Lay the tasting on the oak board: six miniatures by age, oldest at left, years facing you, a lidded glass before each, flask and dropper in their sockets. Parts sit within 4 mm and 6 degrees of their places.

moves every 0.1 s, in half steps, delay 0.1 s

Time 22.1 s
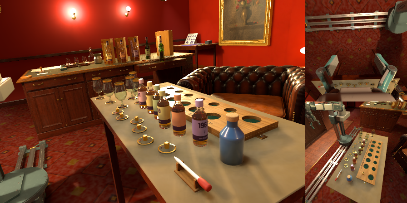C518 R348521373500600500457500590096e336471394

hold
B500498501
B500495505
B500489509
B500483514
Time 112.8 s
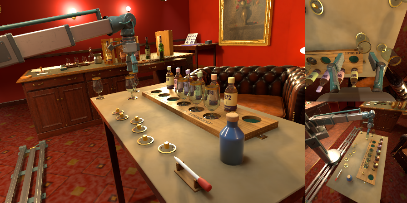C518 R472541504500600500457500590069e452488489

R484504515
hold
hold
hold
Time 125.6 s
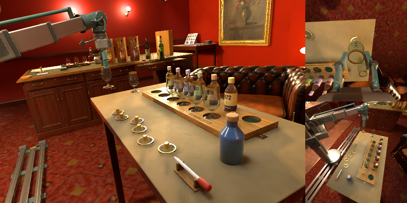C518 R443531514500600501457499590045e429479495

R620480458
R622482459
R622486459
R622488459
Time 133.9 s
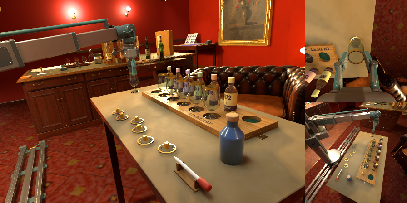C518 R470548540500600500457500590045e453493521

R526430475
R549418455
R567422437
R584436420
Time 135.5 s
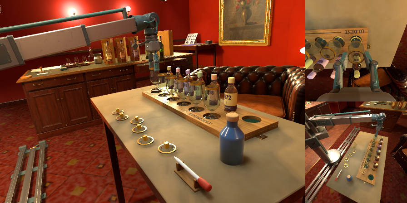C518 R502541510500600500457500590045e482488495

R500502500
R500506500
R500510500
R500512500
R500514500
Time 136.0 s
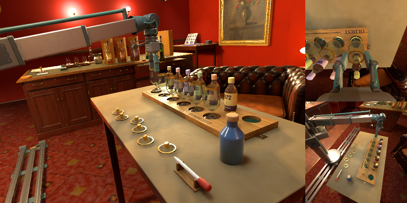C518 R502543510500600500457500590045e482489495

R500512500
R500512500
R500512500
R500512500
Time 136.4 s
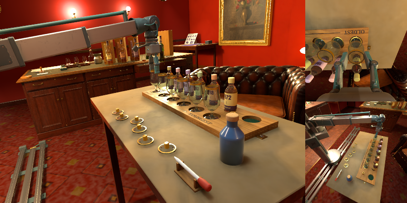C518 R502545510500600500457500590045e482491495

R500512500
R500510500
hold
hold
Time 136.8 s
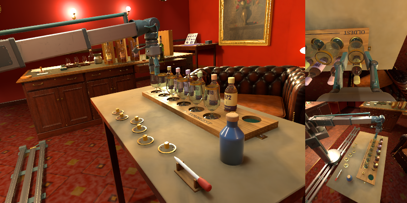C518 R502547510500600500457500590045e482492495

R500502500498500499518
hold
hold
R502502501500500500500
hold
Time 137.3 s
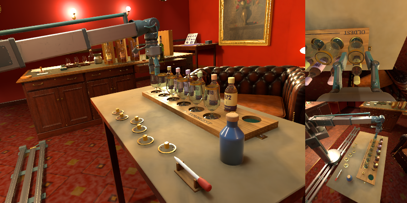C518 R502547510500600500457500590060e482493496

hold
R500500500
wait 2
R497482497
R489464491500500500481
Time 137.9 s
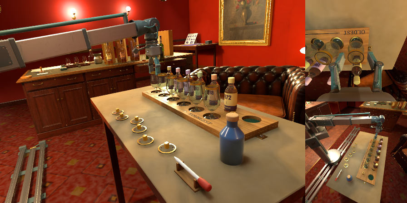C518 R502547510500600500457500590063e482492496

R471448473500496500500
R449444452500492500500
R432462429500486500500
R422486413500482500500
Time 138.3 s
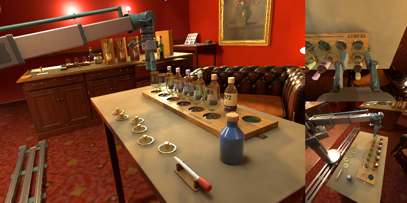C518 R494538503500600500453500588044e474485489

R418516401500480500500
R420536400500478500500
R424548401500476500500
R428556402500474500500
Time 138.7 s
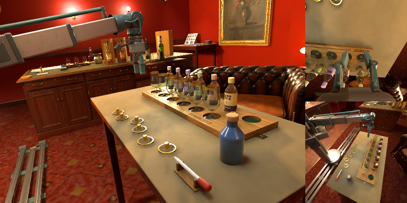C518 R480542486501600500442500581044e460489472

R431560402499474502500
R431562402499474502500
R433562403499476502500
R434562404500478500500
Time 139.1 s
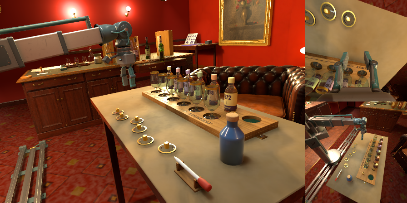C518 R468553469500600500430500571044e447499456

R442558414500482500500
R450550426500486500500
R465536449
R477524465500496500500
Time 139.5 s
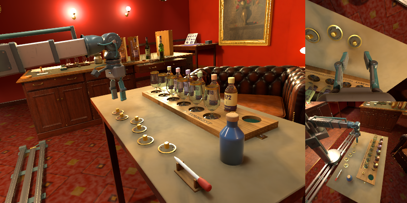C518 R459562455500600501423500564044e438507443

R489512482
hold
hold
hold
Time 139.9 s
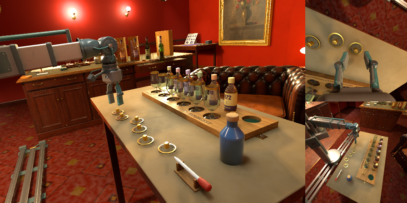C518 R458564453500600501423500564044e436508440

R500512500497500500500
R500524497
R501536498
R501538498500500500486
R500532500
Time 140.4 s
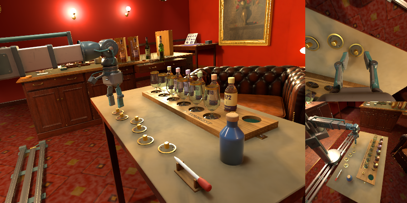C518 R458568453500600500423500564044e436512441

R500522500
R498512499
hold
hold
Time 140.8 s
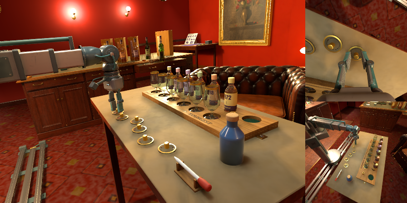C518 R458572453500600500423500564030e436515441

R500500500500500500470
hold
hold
hold
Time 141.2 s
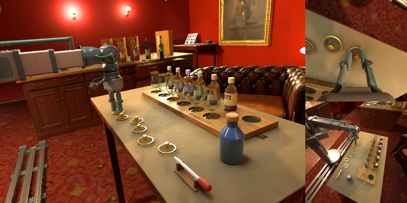C518 R458572453500600500423500564014e436515441

hold
hold
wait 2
R502488501
R503474503
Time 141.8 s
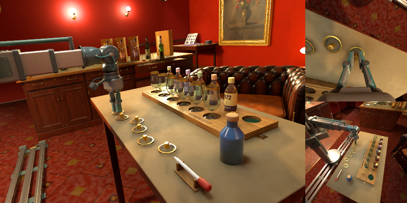C518 R458572453500600500423500564013e436514441

R510446513500502500500
R518424526500504500500
R533406544500510500500
R544400559500514500500
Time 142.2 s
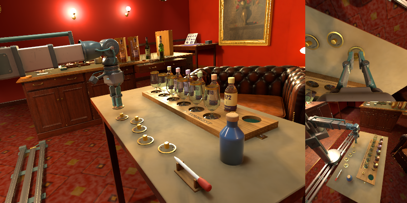C518 R460562456500600500424500565013e439504444

R555402574500518500500
R562406582500520500500
R567414588500522500500
R570420591500524500500
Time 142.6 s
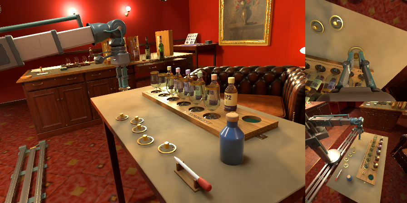C518 R469545468500600500431501573013e450490457

R570424594500524500500
R573430596500524500500
R573436599502524501500
R576448602502524501500
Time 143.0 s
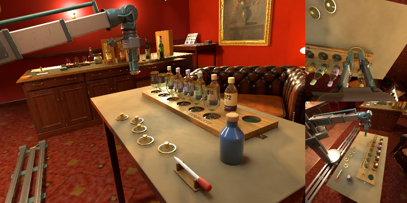C518 R482532485500600499443501582013e463478474

R579466604500520500500
R578490603501518498500
R567520591501514498500
R554542570501510498500
